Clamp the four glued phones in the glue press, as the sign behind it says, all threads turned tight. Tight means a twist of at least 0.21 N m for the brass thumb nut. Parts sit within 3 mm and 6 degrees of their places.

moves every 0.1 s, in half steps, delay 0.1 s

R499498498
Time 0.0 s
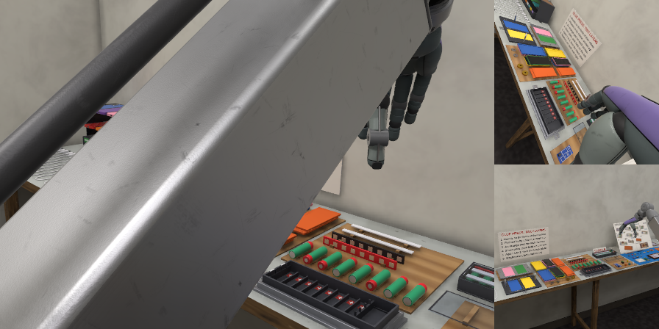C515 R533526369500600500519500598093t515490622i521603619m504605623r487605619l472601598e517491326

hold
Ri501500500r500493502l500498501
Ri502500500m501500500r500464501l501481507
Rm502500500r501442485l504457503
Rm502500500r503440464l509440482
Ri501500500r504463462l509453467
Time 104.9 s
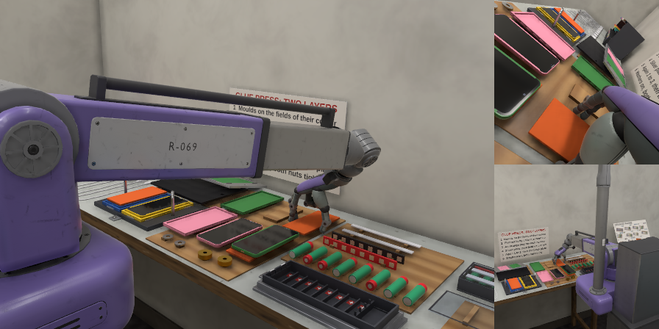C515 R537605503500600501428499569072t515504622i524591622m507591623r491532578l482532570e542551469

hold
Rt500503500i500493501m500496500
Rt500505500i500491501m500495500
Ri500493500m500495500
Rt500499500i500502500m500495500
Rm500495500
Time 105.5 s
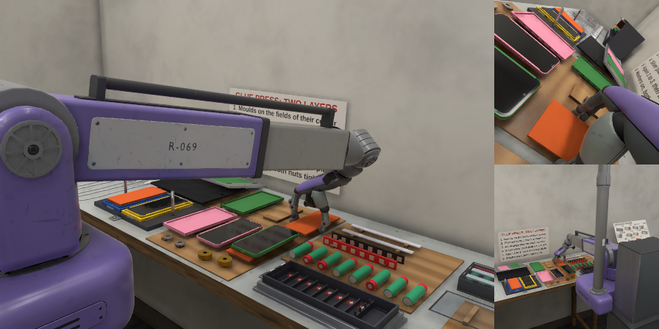C515 R537605503500600501428499569065t515506622i524584623m507587623r491532578l482532570e542551469

Rm500495500
Rt500505500i499497500m500499500r500499499
Rt500511499i499494500m500499499r500499496l501500498
Rt500513499i499494500m500497499l501499496
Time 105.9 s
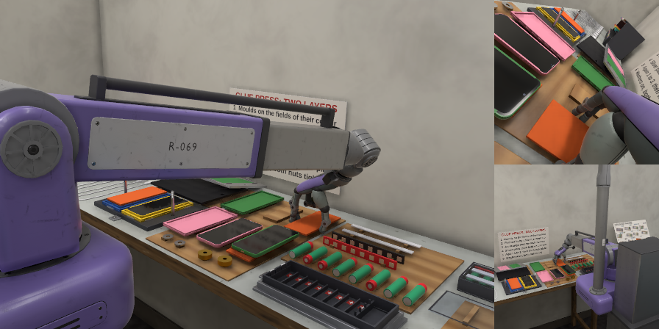C515 R537605503500600501428499569065t515505622i524586623m506584623r491532578l482532570e542551469

Rt500510499m500495499r500499496
Rt500510499i500493500m500492499r500499496l501499496
Rr500499496l501500496
R499492498r500499496l501500496
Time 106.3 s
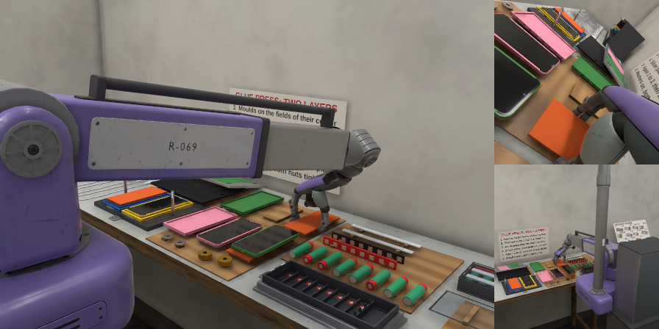C515 R537605503500600501428499569062t515508622i524585623m507585622r492530573l483531564e542551469

R499478498r500499496l501500496
R499474498r500499496l501500496
Rr500499496
Rr500499496l500500497
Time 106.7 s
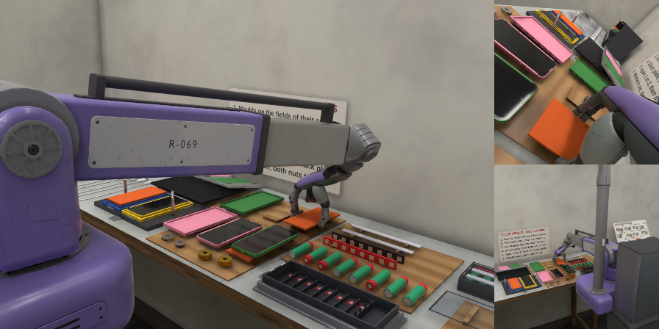C515 R537601503500600501428499569062t515508622i524584623m507585622r492529569l484531559e541548469

R500496500r500500496
hold
R493494499
R464482503r500500497
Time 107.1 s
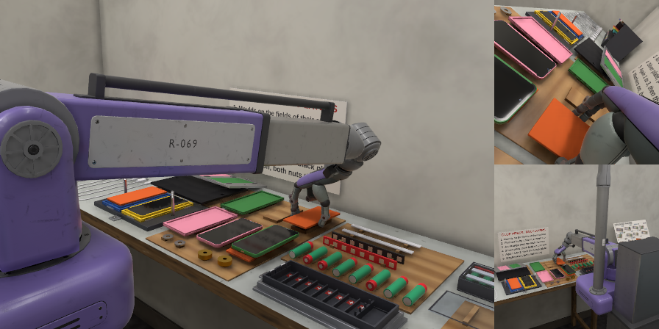C515 R537601504500600501428499569062t515508622i524585623m507585622r492529565l483531557e542548469

R428468511
R403466514
R393470517
R393474517502500499500
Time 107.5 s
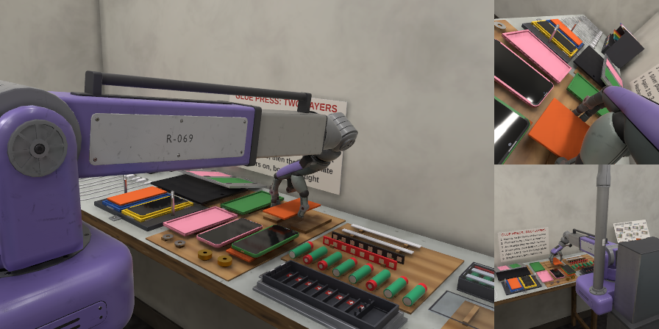C515 R522596506500600501428499569062t515508622i524585623m507585622r492528564l483531556e530543470

R393474517
R393474517
R393474517500500500500
R393476517
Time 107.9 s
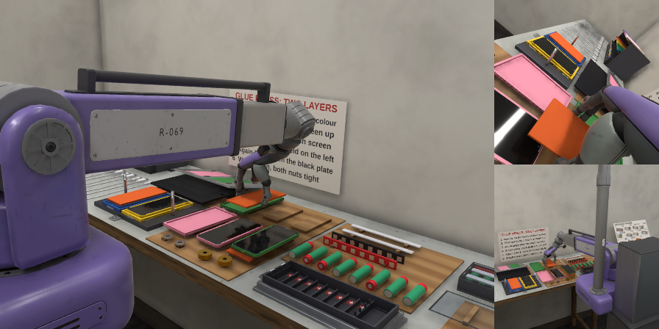C515 R501591510501600502428499569062t515508622i524585623m507585622r492528564l483531556e511539472

R393476517502500499500
R393474517
R393474517
R393474517
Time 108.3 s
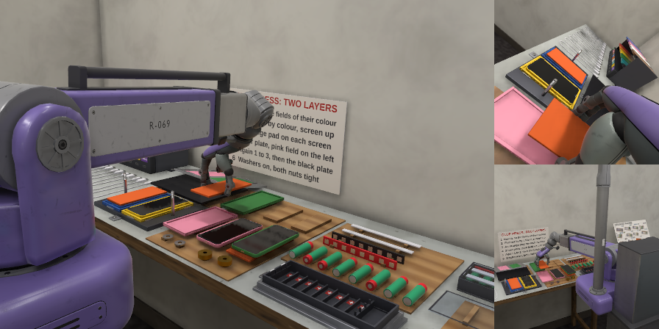C515 R479586514502600502428500569062t515508622i524585623m507585622r492528564l483531556e491535474

R393474517
R395474516503498501500
R395476516
R397488515
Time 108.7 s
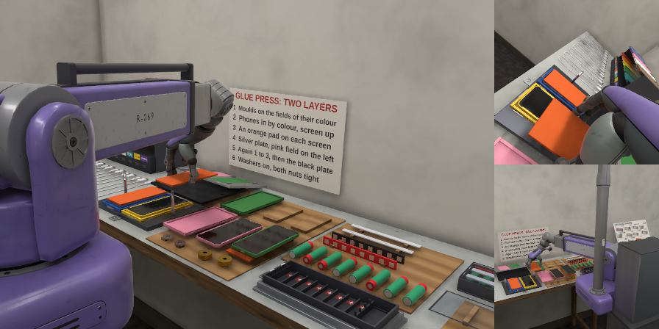C515 R457582518502600503428500569062t515508622i524585623m507585622r492528564l483531556e473531476

R407506514500500500500
R438538509
R470568503
R493584499
